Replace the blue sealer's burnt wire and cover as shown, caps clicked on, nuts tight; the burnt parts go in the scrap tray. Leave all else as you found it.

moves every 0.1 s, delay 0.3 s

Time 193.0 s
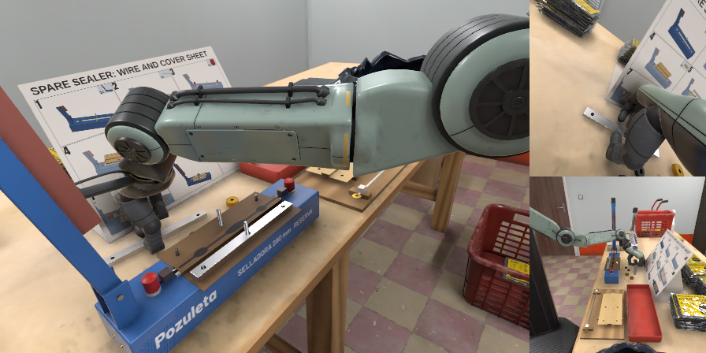C528 R442585360502600498441503581013t522534629i523579631m508552589r487548579e546517317

R500476500t500504498i500496498m500500499r500500499
R500465500t500501500i500498500m499500500r500500501
R501458499t500503499i500497499m500500499r500500499
R503456498t501507498i501494498m500500497r500500497
R507459497500499500500t500499500i500500501m500500501r500501500
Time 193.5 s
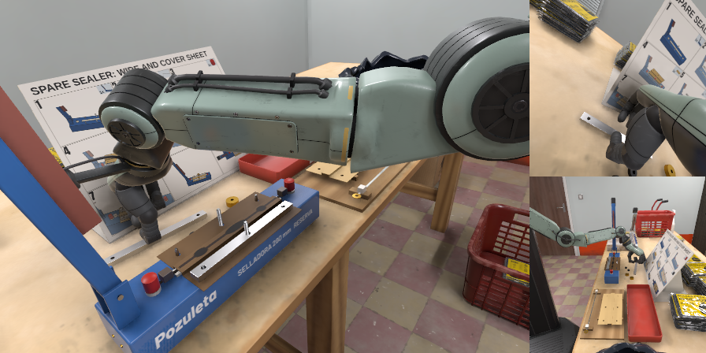C528 R442578360502600498441503581010t522536628i523577630m508552589r487548579e546518317

R515467495500498502500t500502499i500497499m500500499r500500499
R524477492500498503500t499496502i499503502m500500502r500500502
R532487489500497503500
R536495486500496503500t500498501
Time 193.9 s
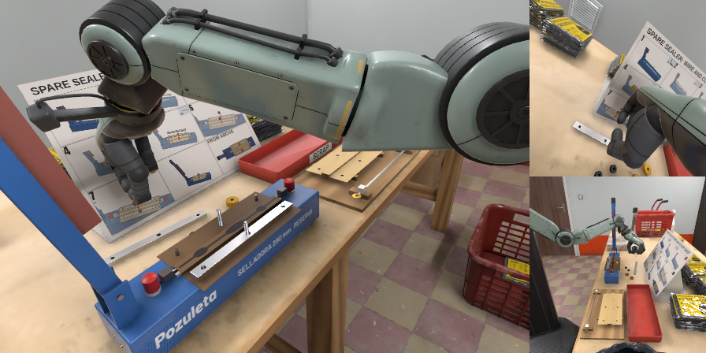C528 R444560359500600498440501580006t523539627i524574630m508552588r487549578e547519317

R540499485500496504500i500501500
R544501484501496505500
R547501483501495505500
R550501482500495505500
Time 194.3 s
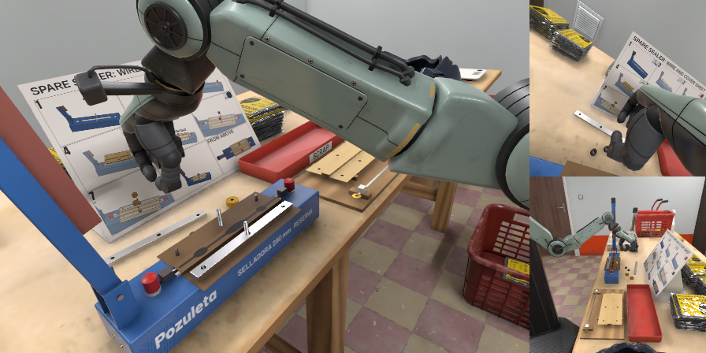C528 R458555353494600499437497577009t522536629i523576631m508552589r487549580e559530314

R549503482500495505500
R541510485500496504500
R530517489500497503500
R517521494
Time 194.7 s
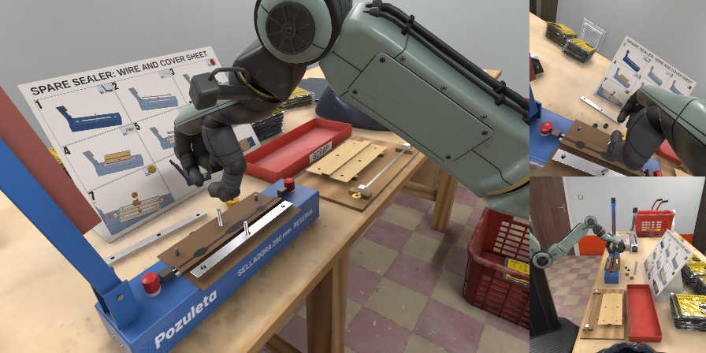C528 R478555345484599500432489572009t522537628i524576631m508552589r487549580e580543308

R508519498
R502511500
R500504500
R500500500500499500500
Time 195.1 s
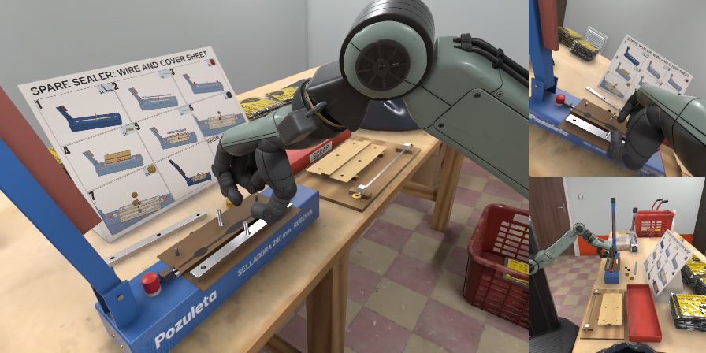C528 R489562341480598500430486570009t522537628i524576631m508552589r487549580e598549304

hold
hold
hold
hold
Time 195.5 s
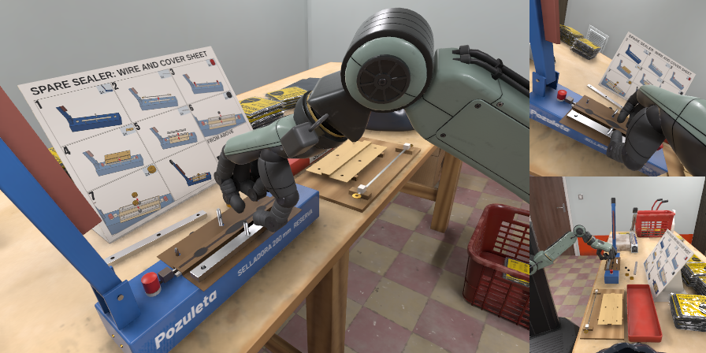C528 R490563341481598500429486569009t522537628i524576631m508552589r487549580e600550303

R498506496
R495512493
R496514494
R497512497
R499512499
R500511500
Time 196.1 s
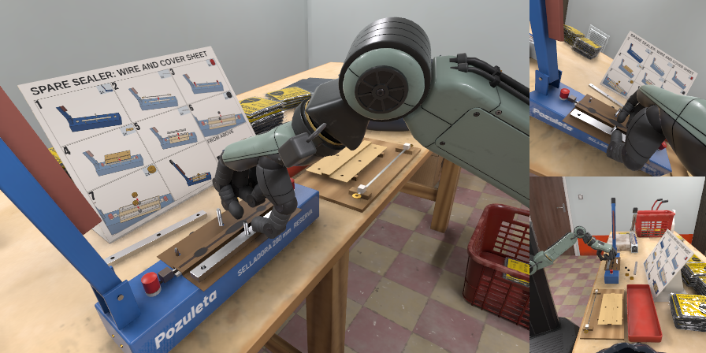C528 R489566340481598500429486569009t522537628i524576631m508552589r487549580e600550303

R501507500
hold
R500503500
hold
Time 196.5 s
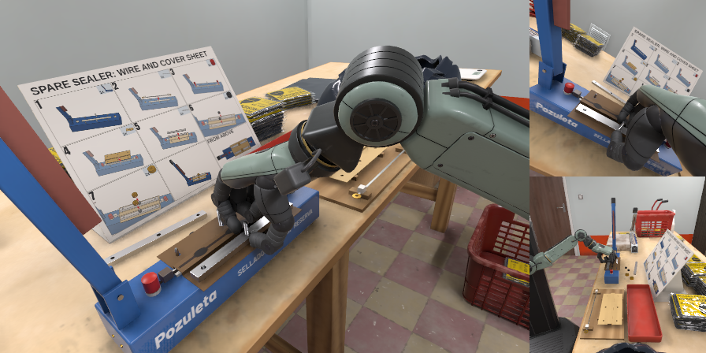C528 R488571339481598500429486569009t522537628i524576630m508552589r487549580e602550302

Rt500501501i500499501
Rt499504501i500496501
Ri500495500
Rt500503500i501495500
Ri500495500
Rt500498499i500499499
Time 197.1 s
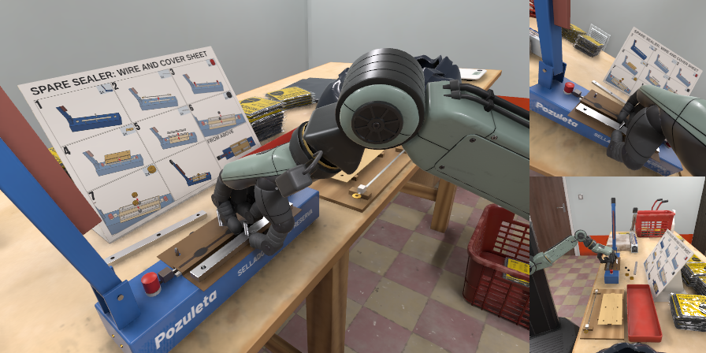C528 R488571339480598500429486569007t522538629i524576631m508552589r487549580e602550302

Rt500500499i500497499m500500498r500500498
Rt501502499i501496499m500500497r500500497
Rm500500497r500500497
Rm500500497r500500497
hold
Rt500503499i500496499m500500498r500501498
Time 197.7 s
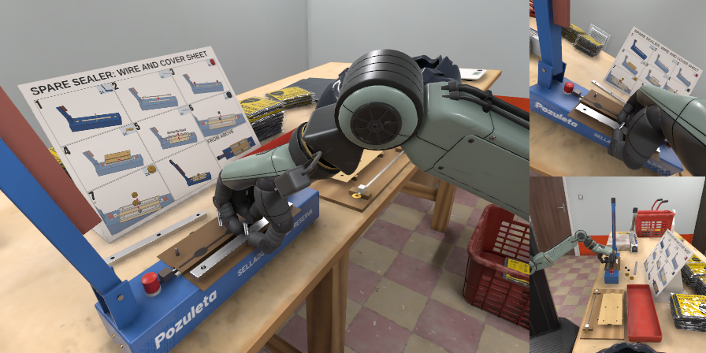C528 R488571339480598500429486569003t522540628i524571630m508552587r487549578e602550302

R501502499m500500498
R501501499t500504498i500495498m500500498r500501498
Rm500500498
R501500499t500505498i501494497r500500498
Ri501493497m500500498
R501499499t501506498r500500498
Ri502492496m500501498
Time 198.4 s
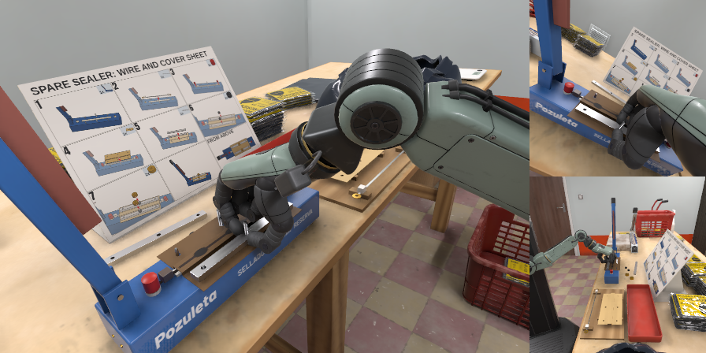C528 R488571339480598500429486569002t522541628i524571630m508552582r487550573e602550302

R501498500t501507497i502491496m500501498r500501498
R500497500i502490495
R500496499t501509496i502489495m500500498
R501496499t501510496i502488494r500501499
R501497500m500500498
R501497500t501511495i501487493r500501498
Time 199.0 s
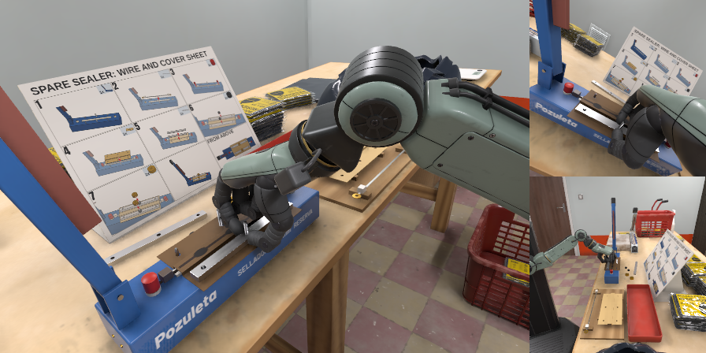C528 R488571339481598500429486569002t522541628i525571631m508553579r487551570e601550302

R501496499
R501496499
R501496500
R501495500
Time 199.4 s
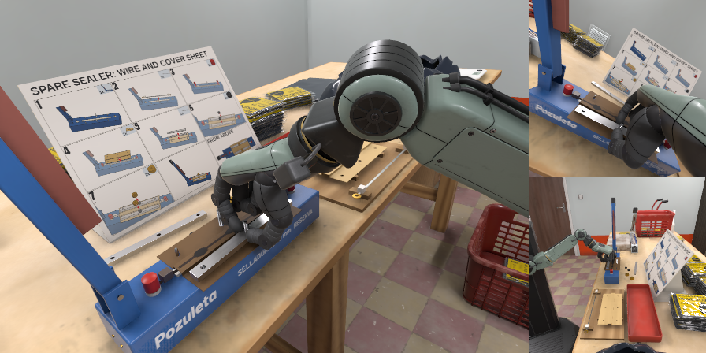C528 R488569339481598500429486569002t522541629i524571631m508553577r487552569e601550302

R501495500
R501495500i503487492m500501499
R501495500
R501496500
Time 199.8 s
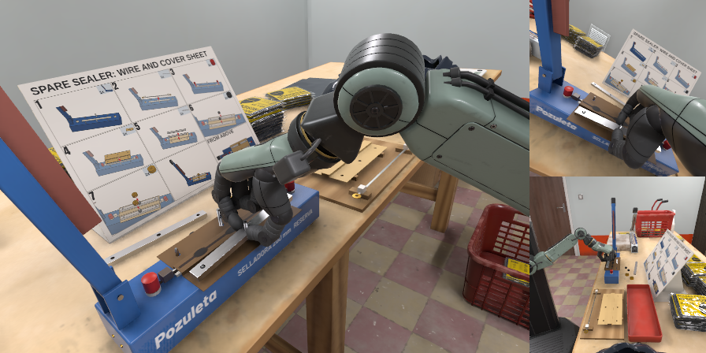C528 R488568339481598500429486569002t522541629i524571632m508553577r487552568e600550303

R501495500
R501494500
R501493500
R501492500
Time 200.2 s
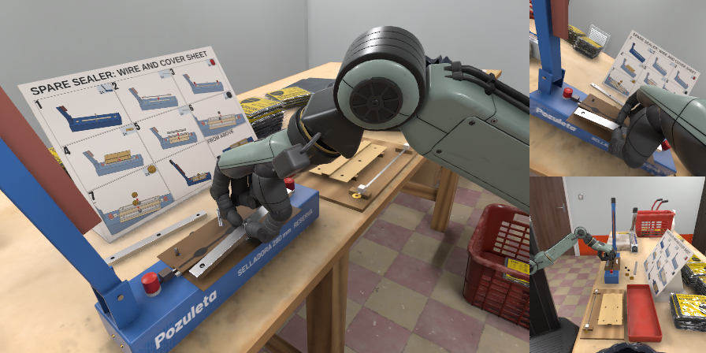C528 R488567339481598500429486569002t522542629i525571632m508554576r487552568e600550303

R501492500
R500492500t501511495i501489495
R500494500
R499494500i501494499
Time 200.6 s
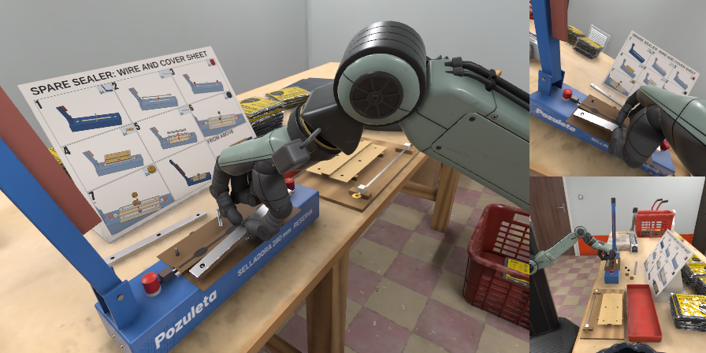C528 R488566339481598500429487569000t523543628i525568630m508554576r487552568e600549303

R500494500t499498502i499502503m500498514r500497512
R500495500t500502502i500500503
Ri499500502
Rt500501500i500499500
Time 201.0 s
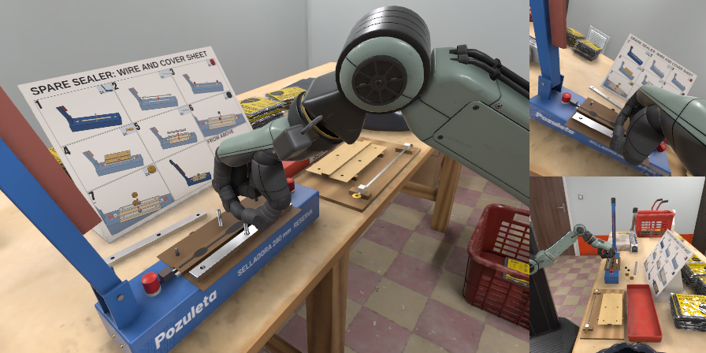C528 R488563339481598500429486569000t523548626i526562628m508554576r487552568e598549303

R500500500t500502499i500497499m500500497r500500498
Rr500500496
Ri501497499m500500496
Rm500500496r500500497
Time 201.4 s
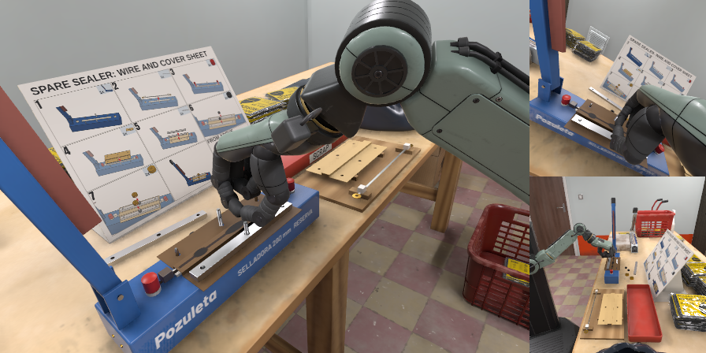C528 R488561339481598500429486569000t522548629i525564631m508552590r487549580e598549303

Rr500501497
Rm500500498
hold
Rm500500499
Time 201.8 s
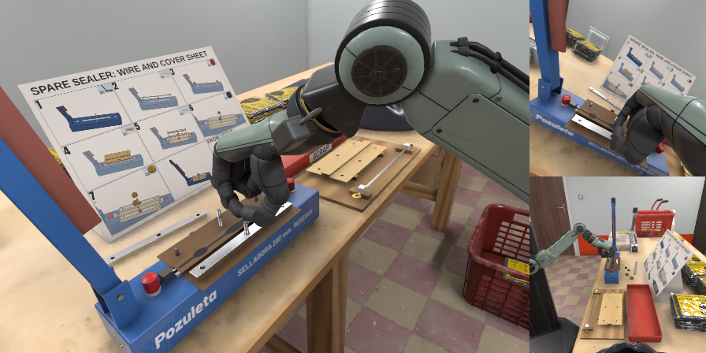C528 R488561339481598500429486569000t522547629i526563631m508552585r487549575e598549303

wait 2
R504504504t500502499i500499499
R507508508t500498499i499503499m500500502r500499502
R506506506t500492500i498510500m500500505r500499505
Rt500488501i498513500m500500503r500499506
